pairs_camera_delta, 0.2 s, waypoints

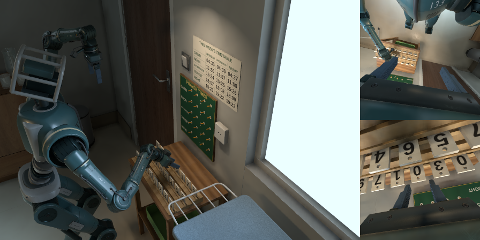R -27 231 1722, 64 39 66, -47 -48 74, 48. L -403 -210 1537, 2 83 55, -50 -47 73, 110. Camera 1930, -2 -83 -55

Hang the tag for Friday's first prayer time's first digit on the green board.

R: position x=+3 y=+25 z=+16 rotation rx=+0.2 ry=+0.0 rz=-0.4 | L: position x=+0 y=+0 z=+0
